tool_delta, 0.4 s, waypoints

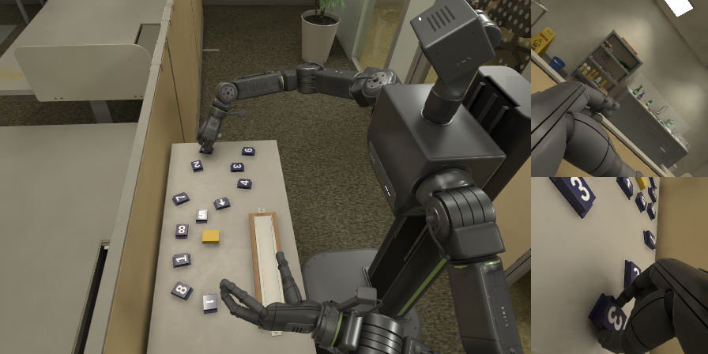R -169 814 895, -36 93 5, -14 0 -99, 16, tips 12 19 104, 12 60 105, 5 37 58, -8 34 52, -18 33 47. L 3 490 259, -54 -3 84, 84 5 54, 81, tips 13 10 103, 18 -89 104, 3 -89 105, -11 -90 102, -24 -88 86. Base. Camera 829, 3 73 68, 100 -4 0

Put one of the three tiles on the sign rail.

R540564444498500494485t501509499i501491498m500500499r500500498l500501498 L500500500 B500500500
